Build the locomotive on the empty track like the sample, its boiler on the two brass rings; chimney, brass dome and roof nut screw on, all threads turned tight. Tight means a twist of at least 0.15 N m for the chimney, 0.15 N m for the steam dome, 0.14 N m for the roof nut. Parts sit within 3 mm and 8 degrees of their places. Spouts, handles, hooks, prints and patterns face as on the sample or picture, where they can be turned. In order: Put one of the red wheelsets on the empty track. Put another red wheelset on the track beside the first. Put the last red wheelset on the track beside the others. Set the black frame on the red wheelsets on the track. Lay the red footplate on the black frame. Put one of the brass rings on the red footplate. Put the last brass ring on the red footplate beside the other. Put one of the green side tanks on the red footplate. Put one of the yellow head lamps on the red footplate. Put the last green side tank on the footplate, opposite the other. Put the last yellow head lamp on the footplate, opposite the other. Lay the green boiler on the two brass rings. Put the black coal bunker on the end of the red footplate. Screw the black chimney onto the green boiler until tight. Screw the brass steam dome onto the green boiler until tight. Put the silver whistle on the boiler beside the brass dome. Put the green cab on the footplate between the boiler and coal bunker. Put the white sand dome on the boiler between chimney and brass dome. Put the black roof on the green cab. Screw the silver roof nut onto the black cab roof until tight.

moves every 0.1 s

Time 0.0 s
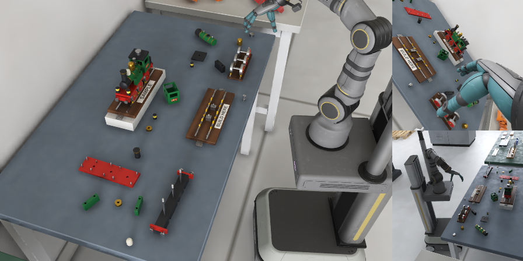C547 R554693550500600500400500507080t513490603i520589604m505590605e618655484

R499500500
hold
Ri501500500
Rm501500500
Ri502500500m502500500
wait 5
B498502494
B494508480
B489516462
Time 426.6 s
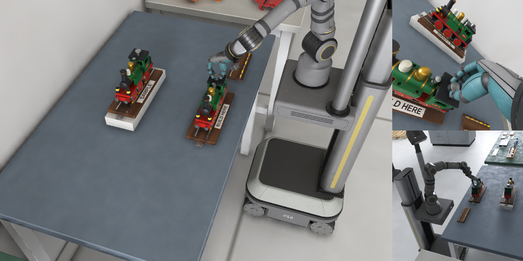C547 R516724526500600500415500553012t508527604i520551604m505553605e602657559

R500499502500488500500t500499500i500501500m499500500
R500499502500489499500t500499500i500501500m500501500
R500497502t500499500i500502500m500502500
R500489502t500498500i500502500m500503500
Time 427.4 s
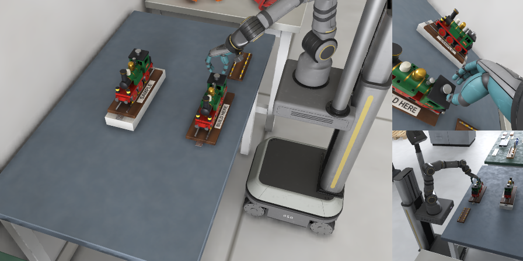C547 R516717527500600500410500543033t510516604i521562605m505562605e606656561

R514471525t502499500
R519476532
R520479536
R519484534
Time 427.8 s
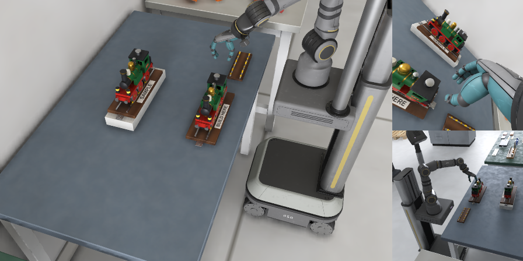C547 R521709536500600500410500543034t512515604i521562606m505562605e615655565

R515487528
R510492519
hold
hold
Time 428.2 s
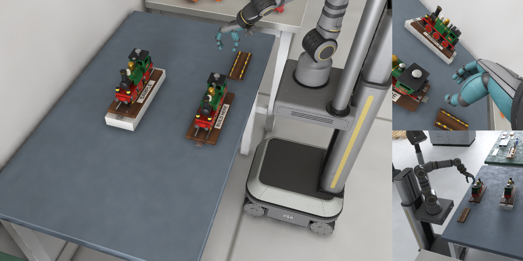C547 R526705543500600499410500543034t512515604i521562606m505562605e622655567

hold
hold
hold
hold
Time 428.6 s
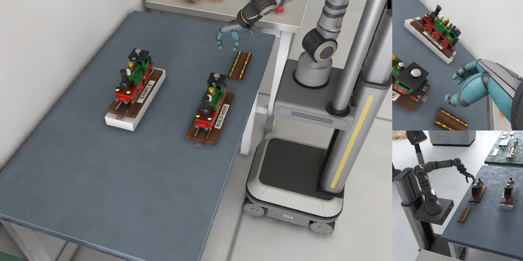C547 R526705543500600500410501543034t512515604i521562606m505562605e622655567

R499499501
hold
hold
hold
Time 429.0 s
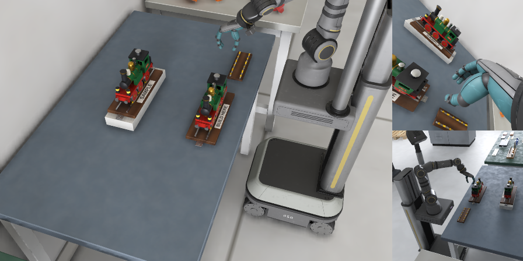C547 R526705543500600500410501543034t512515604i521562606m505562605e622655567

R499500501
done
